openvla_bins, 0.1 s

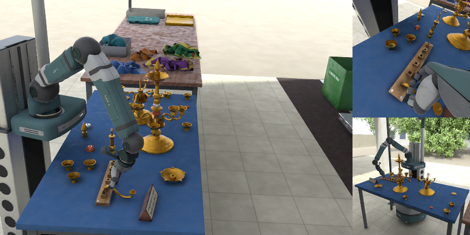R -250 271 1469, -37 93 -1, -9 -3 100, 0, tips 17 37 105, 19 54 108, 6 43 69. Base. Camera 931, 4 -91 -42

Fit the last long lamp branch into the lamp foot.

128 124 126 128 128 128 1 128 128 128 128 128 128 128 128 127 128 128 128
